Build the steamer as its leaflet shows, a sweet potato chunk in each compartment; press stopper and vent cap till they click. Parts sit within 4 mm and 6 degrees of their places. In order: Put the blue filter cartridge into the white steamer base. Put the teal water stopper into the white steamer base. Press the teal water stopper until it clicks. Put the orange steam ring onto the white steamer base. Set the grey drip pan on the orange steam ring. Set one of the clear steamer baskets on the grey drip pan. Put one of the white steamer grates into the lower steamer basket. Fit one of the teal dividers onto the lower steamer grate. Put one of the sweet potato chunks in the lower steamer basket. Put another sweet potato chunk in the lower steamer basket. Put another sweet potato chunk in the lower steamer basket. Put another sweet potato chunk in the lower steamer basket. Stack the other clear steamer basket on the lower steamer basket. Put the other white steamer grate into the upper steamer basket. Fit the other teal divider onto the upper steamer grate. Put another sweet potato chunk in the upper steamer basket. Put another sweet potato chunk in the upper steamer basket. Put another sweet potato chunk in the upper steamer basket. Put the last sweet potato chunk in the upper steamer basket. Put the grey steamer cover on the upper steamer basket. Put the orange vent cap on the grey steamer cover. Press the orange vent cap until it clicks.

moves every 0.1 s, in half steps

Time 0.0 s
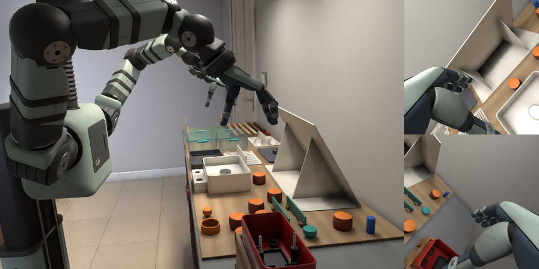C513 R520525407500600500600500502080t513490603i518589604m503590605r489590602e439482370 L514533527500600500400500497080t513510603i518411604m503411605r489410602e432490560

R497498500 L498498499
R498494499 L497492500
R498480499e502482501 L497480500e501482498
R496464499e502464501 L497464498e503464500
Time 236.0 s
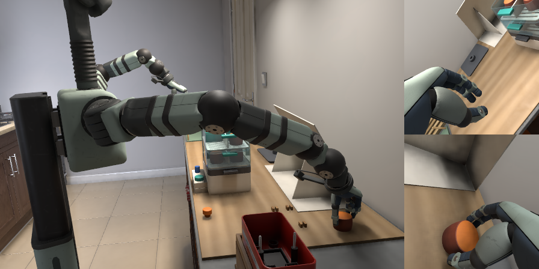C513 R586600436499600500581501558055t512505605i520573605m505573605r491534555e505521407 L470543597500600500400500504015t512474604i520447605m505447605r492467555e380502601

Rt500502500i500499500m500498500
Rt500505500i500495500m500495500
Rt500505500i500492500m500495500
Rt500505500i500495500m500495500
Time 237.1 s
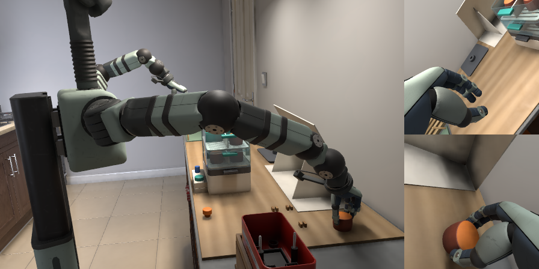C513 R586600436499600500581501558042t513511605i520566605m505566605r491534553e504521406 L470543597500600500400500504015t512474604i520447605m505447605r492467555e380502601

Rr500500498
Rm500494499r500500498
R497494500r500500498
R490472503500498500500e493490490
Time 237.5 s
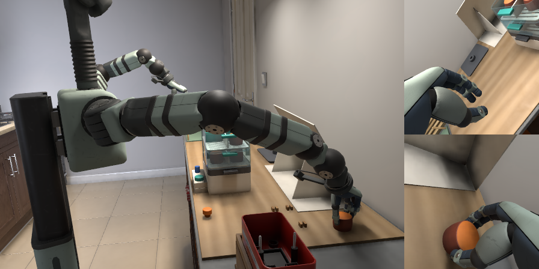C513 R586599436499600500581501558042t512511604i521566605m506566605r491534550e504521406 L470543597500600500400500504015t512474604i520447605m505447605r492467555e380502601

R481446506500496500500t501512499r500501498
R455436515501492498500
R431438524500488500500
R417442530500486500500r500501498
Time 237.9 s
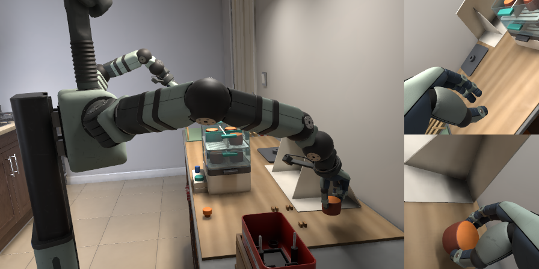C513 R577587439500600500578500563042t512511604i521566605m506566605r491535549e498513398 L470543597500600500400500504015t512474604i520447605m505447605r492467555e380503601

R415446533500484500500
R417448534500484500500
R419446538499484502500
R423446543499484502500
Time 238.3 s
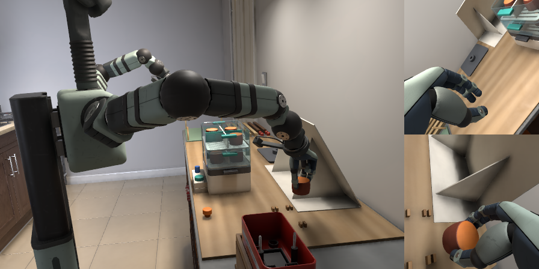C513 R559576446501600499570500572042t512511604i521566605m506566605r491536547e489509388 L470543597500600500400500504015t512474604i520447605m505447605r492467555e380502601

R425444547500484500500
R425444547500484500500e485492490
R426444548499484502500
R428444552499484502500
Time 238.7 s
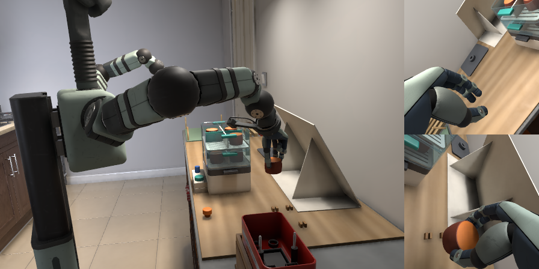C513 R542564456501600499561500580042t512511604i521566605m506566605r491536547e485507385 L470543597500600500400500504015t512474604i520447605m505447605r492467555e380502601

R433444556500484500500
R437444561502482501500
R439444565502482501500
R443446565500484500500
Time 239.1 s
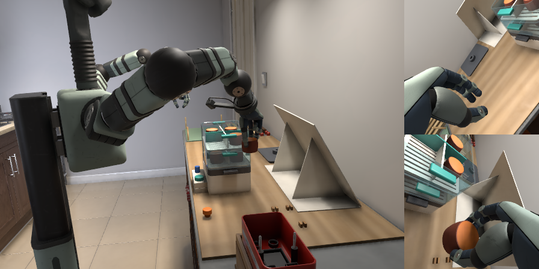C513 R528552470501600499550500587042t512511604i521566605m506566605r491536547e484498388 L470543597500600500400500504015t512474604i520447605m505447605r492467555e380502601

R445444566500484500500t502512499r500501500
R444446568500484500500
R444450571500484500500
R449466579500482500500
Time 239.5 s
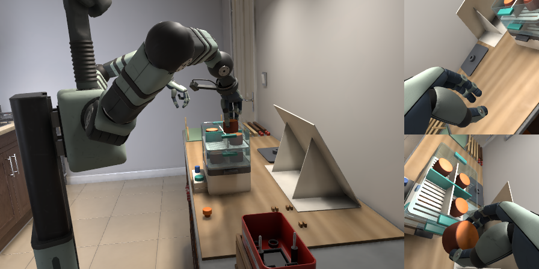C513 R516541485502600498539501592042t513511605i521566605m506565605r491536547e483486398 L470543597500600500400500504015t512474604i520447605m505447605r492467555e380502601

R456484586502482501500e520468566
R459504589503484500500e526478570
R465522580501486498500e526484570
R478536551500490500500
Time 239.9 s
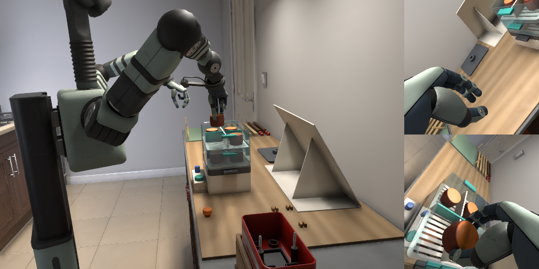C513 R507541504502600498527501596042t513511605i521566605m506565605r491536547e488480413 L470543598500600500400500504015t512474604i520447605m505447605r492467555e380502601

R489540522
R495526504503498500500
R498508496
R499500494
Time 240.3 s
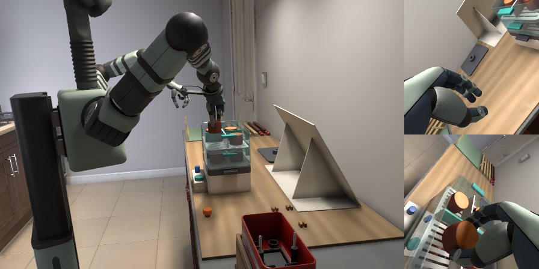C513 R506547507502600499525501597042t513511605i521566605m506565605r491536547e490481416 L470543598500600500400500504015t512474604i520447605m505447605r492467555e380502601

hold
hold
hold
hold
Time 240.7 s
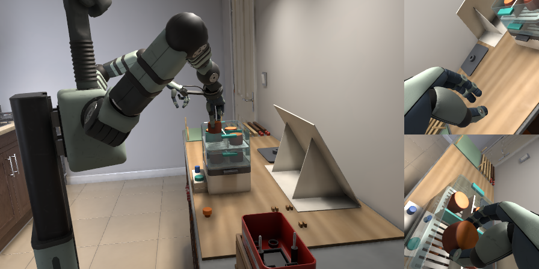C513 R506547507502600499525501597042t513511605i521566605m506565605r491536547e490481416 L470543598500600500400500504015t512474604i520447605m505447605r492467555e380502601

hold
hold
R499514494
R500528493
R499536494
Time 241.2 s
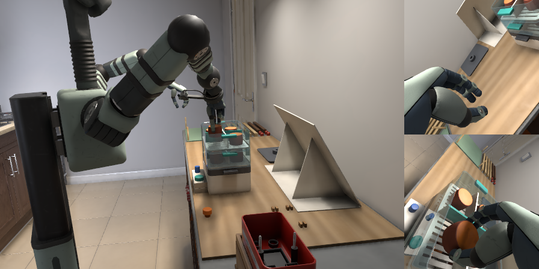C513 R506552507502600499525501597042t513511605i521566605m506565605r491536547e491483416 L470543598500600500400500504015t512474604i520447605m505447605r492467555e380502601

R500538497
R500536497t500512498
R497532498
R497516498
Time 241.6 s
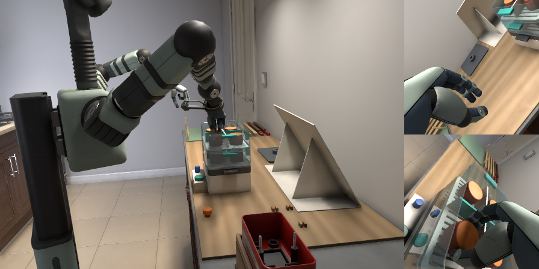C513 R506559507502600499525501597041t513511604i521566605m506566605r491536547e494485418 L470543598500600500400500504015t512474604i520447605m505447605r492467555e380502601

hold
R500500497
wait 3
Rt500506500i499497500m500497500
Rt500501500i500500501m500499500
Rt500499500i500501500m500501500
hold
Rt500499500i500501500m500501500
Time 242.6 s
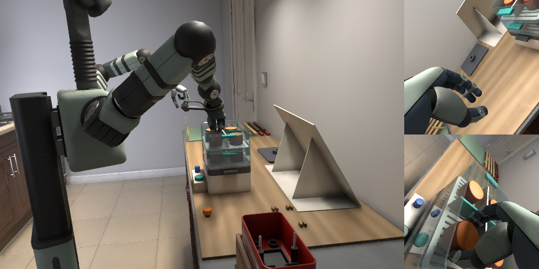C513 R506559507502600499525501597045t513509604i521567605m506567606r491536547e494486418 L470543598500600500400500504015t512474604i520447605m505447605r492467555e380502601

Rt500499500i500501500m500501500
Rt500497500i500503500m500503500
Rt500498500i500502500m500502500
Rt500499500m500502500r500499502
Rt500501500r500498505
R498484499r500498506
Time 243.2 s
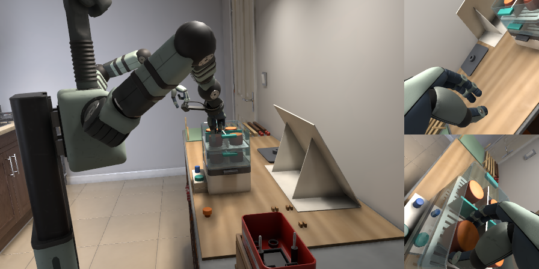C513 R506559507502600499525501597049t513508604i521570605m506570605r491535550e495486418 L470543598500600500400500504015t512474604i520447605m505447605r492467555e380502601

R500456497i499500500r500499505
R498438496r500499504
R497438498
R497456498
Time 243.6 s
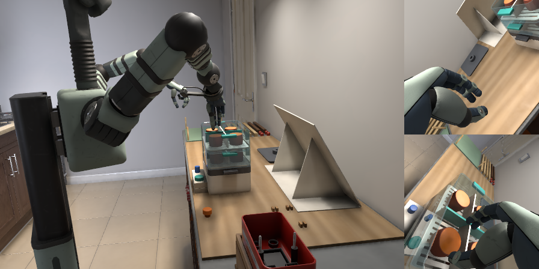C513 R506547507503600499525500597049t513508604i520570605m506570605r491533555e490481416 L470543598500600500400500504015t512474604i520447605m505447605r492467555e380502601

R500480497
hold
hold
hold
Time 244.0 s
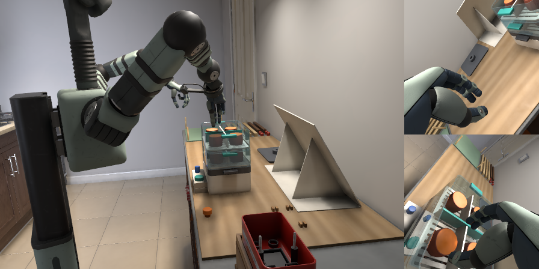C513 R506546507502600499525501597049t513508604i520570605m506570605r491533555e489481416 L470543598500600500400500504015t512474604i520447605m505447605r492467555e380502601

B500501498
B499505492
B498510483
B498515474
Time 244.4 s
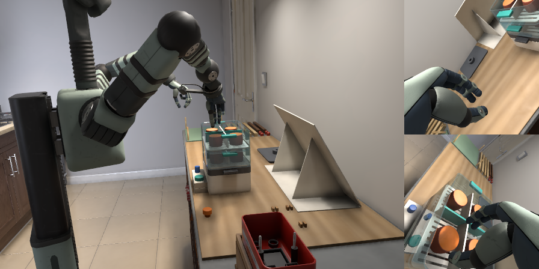C513 R505546505502600499528500596049t513508604i520570605m506570605r491533555e486481415 L473543597500600500400500508015t512474604i520447605m505447605r492467555e382502604

B497519466
B497524458
B496529449
B496532443
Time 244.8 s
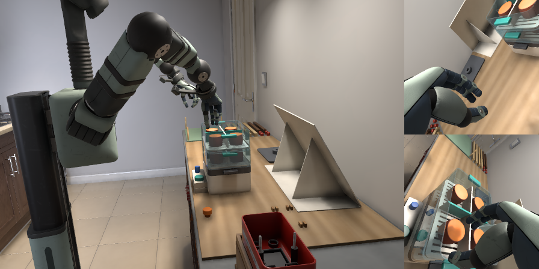C513 R502546499502600499541500591049t513508604i520570605m506570605r491533555e472481413 L483543595500600500402500522015t512474604i520447605m505447605r492467555e393502614

B496535438
B496539432
B495542428
B495543424
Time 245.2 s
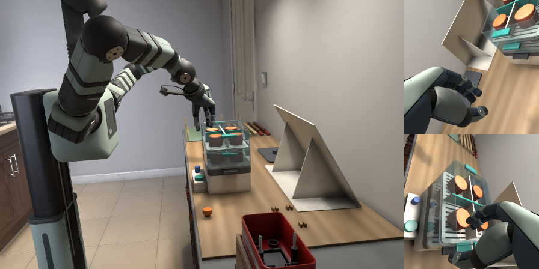C513 R495546492502600498560500580049t513508604i520570605m506570605r491533555e448481414 L497543590500600500409500542015t512474604i520447605m505447605r492467555e412502626

B495545421
B495545421
B495545421
B496545421
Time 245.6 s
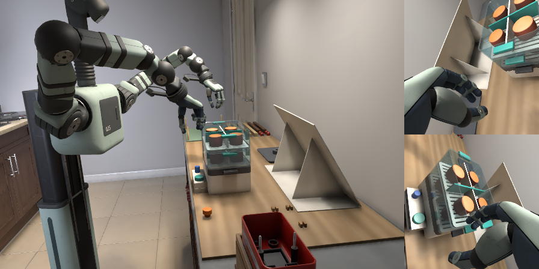C513 R486546486501600498578500563049t513508604i520570605m506570605r491533555e421481421 L512543580500600500422500563015t512474604i520447605m505447605r492467555e438502636

B496544423
B496542425
B495540429
B495538434
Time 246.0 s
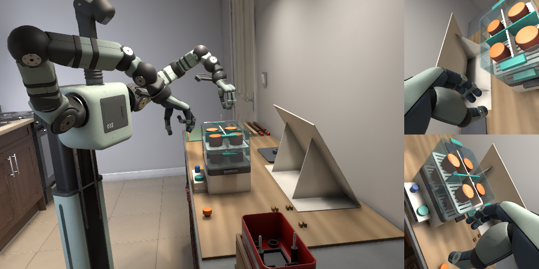C513 R476546482501600498590501544049t513508604i520570605m506570605r491533555e398481434 L523543568500600500439500579015t512474604i520447605m505447605r492467555e465502639

B496534440
B497530447
B496526454
B496523460
